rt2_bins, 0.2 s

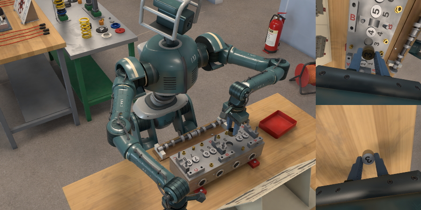R 612 -336 134, 1 1 -100, 100 0 1, 29. L 389 91 196, 0 0 -100, -100 0 0, 29. Base. Camera 1086 -665 1162, -67 38 -64, 50 86 -2

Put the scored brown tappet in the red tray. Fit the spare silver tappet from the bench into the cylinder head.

0 128 128 164 128 128 128 255 126 137 143 128 128 128 255 128 128 128
